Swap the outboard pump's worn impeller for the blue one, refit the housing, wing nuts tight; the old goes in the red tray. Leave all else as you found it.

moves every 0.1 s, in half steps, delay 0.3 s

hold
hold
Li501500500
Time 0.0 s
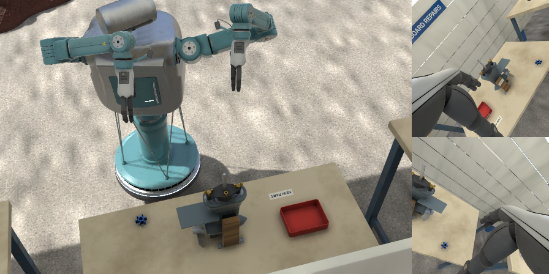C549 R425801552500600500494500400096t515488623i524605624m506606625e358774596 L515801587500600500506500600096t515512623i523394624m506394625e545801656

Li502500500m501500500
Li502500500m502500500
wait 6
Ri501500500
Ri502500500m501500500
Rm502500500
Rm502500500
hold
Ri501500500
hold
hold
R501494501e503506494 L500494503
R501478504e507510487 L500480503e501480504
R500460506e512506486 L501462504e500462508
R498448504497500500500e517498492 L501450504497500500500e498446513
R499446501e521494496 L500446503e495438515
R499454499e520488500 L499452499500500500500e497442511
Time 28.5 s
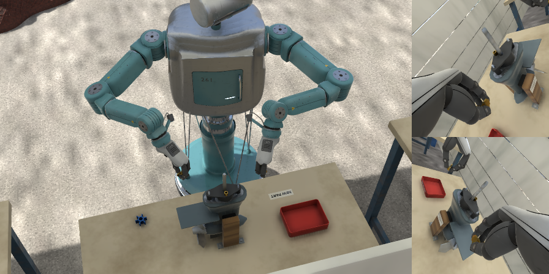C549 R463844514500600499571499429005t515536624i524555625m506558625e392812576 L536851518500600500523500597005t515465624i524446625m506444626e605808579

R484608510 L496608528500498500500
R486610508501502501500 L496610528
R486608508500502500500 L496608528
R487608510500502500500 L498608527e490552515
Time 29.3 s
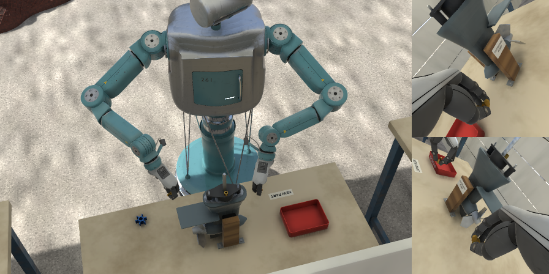C549 R452889521500600500568500426005t515536624i524555625m506558625e385830589 L535899531500600500523500597005t514466624i524447625m506444626e604833586

R488598508 L500562506e481530509
R494582506500502500500 L500544503e486520505
R497560503 L500526500
R499540501
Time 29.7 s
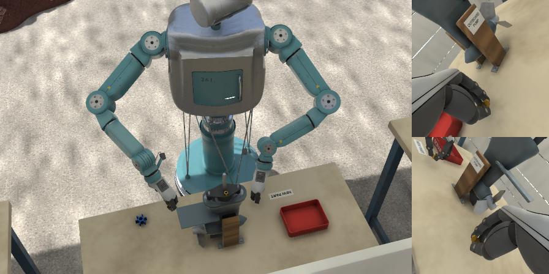C549 R449909522500600500566500425005t515536624i525555625m507558625e388837591 L534917535500600500523500597005t514466624i524447625m506444626e601840589

R500522500
hold
R499502499
hold
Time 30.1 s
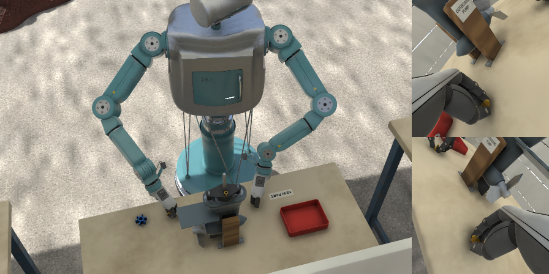C549 R448922523500600501566500425005t515536624i525555625m507558625e392842591 L534923535500600500523500597005t514466624i524447625m506444625e599843589

hold
R500504500t501511497i498495498m499494497 L500502500t500489497i499505498m500506497
Rt500504499i499498499m500498499 Lt500496499i500502499m500502499
Rt500499500i500501500m500501500 Lt500501500i500499500m500499500
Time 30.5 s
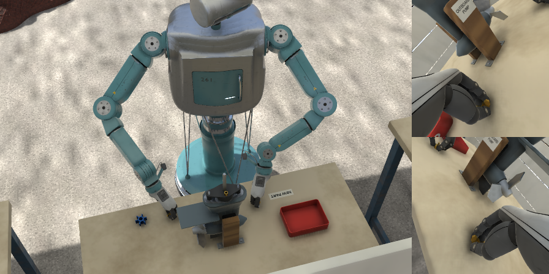C549 R448923523501600500566500425005t515536624i525554625m507558625e392843591 L535923535500600500523500597005t514466624i524447625m506444625e599843589

Rt500499500i500501500m500501500 L500502500t500501500i500498500
Rt500498500i500502500m500502500 Lt500501500i500498500m500498500
R499502501t500497500i500503500m500502500 L500498500t500502500i500497500m500497500
R499484501t500494500i500508500m500506500 L500482500t500506500i500492500m500492500
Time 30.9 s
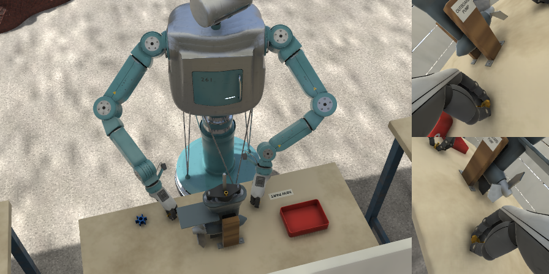C549 R448923523500600500566500425008t515535624i524555625m507559625e392843591 L534923535500600500523500597008t514468624i524446625m506443625e599843589

R500462500t500486500i500516500m500512500 L500462500t501512500i499483500m500486500
R500442497499502499500t500483500i500519500m500516500 L500444497500500503500t501515500i500481500m500484500
R500432500500502497500t500482500i500518500m500517500e473466501 L502434493500498506500t501517500i500481500m500484500
R500416500503504494500t500483500i500517500m500516500 L502420484501498510500t500517500i500483500m500484500
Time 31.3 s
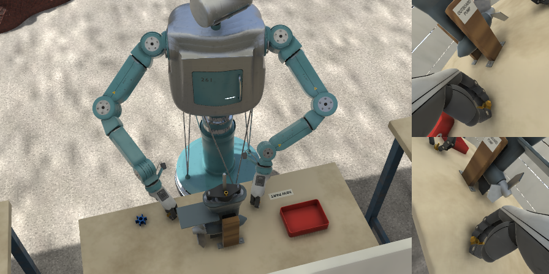C549 R448921523500600501566500425017t515530624i524561625m507563625e392842591 L534921535500600500523500597017t514471624i524440625m506437625e599842589

R499402499506508492500t500483500i499516500m500517500 L502410476504496516500t500518500i500483500m500483500e528450492
R499394499506508489500t500482500i499517500m500517500 L504402472504496521500t500518500i500483500m500483500e530446494
R499394499506508489500t500482499i500516500m500518500 L504400472504496521500t500518499i500485500m500482500e528448498
R500392500506508489500i500510500 L504400472504496521500i500490499m500485499e525452501
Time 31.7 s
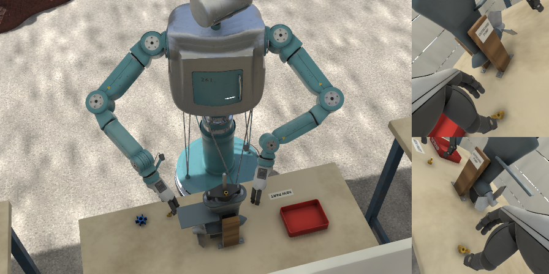C549 R448906523503600501564499423060t515509624i524584625m507584625e386836592 L535906533495600500521501598060t515492624i524416626m506417626e604836589

R499392499506510489500i500506499 L502398470504496521500i500492499e521452499
R497394500507510487500 L504400469504496521500m500496500e520454500
R497392500507510487500 L504400469504496521500m500499500
R499392499506508489500 L504400469504496524500
